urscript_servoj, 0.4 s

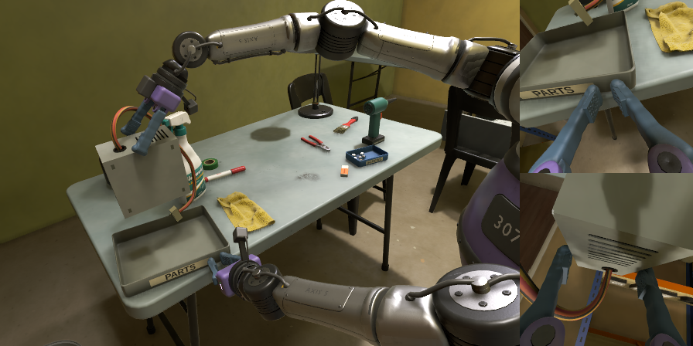R joints 110 22 -126 41 -48 45 161, 797 -270 298, 64 25 -73, -43 90 -7, 85. L joints 68 -9 -106 33 7 13 -105, 658 -179 21, 46 -81 -37, -87 -50 0, 14. Torso joints 163. Camera 582 389 548, -5 -88 -48, -99 9 -7
servoj([1.9258, 0.3918, -2.1961, 0.7203, -0.8408, 0.7831, 2.8074]) # right
rq_move(38) # right
servoj([1.1824, -0.1646, -1.8418, 0.5828, 0.1190, 0.2242, -1.8409]) # left
rq_move(220) # left
set_torso([0.163])

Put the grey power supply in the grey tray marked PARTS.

servoj([1.9604, 0.4059, -2.2045, 0.7291, -0.8518, 0.8019, 2.8141]) # right
rq_move(62) # right
servoj([1.1835, -0.1573, -1.8376, 0.5978, 0.1185, 0.2164, -1.8449]) # left
